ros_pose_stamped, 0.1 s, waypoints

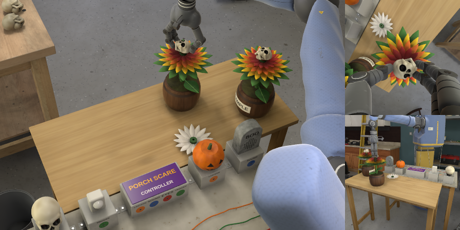R 737 -800 299, 0 0 -100, 100 0 0, 50, tips 0 -34 176, 15 39 178, -15 36 178. Base. Camera 99 415 1499, 32 -57 -76, -86 -51 2
pose: {position: {x: 0.7373, y: -0.8002, z: 0.2987}, orientation: {x: 0.708, y: 0.706, z: 0.000, w: 0.002}}
gripper: {position: 0.0496}
thumb: {thumb_x: 0.0000, thumb_y: -0.0342, thumb_z: 0.1758}
index: {index_x: 0.0152, index_y: 0.0395, index_z: 0.1780}
middle: {middle_x: -0.0152, middle_y: 0.0364, middle_z: 0.1779}
base: {forward: 0.0000, left: 0.0000, turn_left: 0.000}

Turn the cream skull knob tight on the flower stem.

pose: {position: {x: 0.7363, y: -0.8000, z: 0.2976}, orientation: {x: 0.789, y: 0.614, z: 0.000, w: 0.002}}
gripper: {position: 0.0347}
thumb: {thumb_x: 0.0000, thumb_y: -0.0287, thumb_z: 0.1748}
index: {index_x: 0.0152, index_y: 0.0333, index_z: 0.1764}
middle: {middle_x: -0.0152, middle_y: 0.0301, middle_z: 0.1762}
base: {forward: 0.0000, left: 0.0000, turn_left: -0.001}
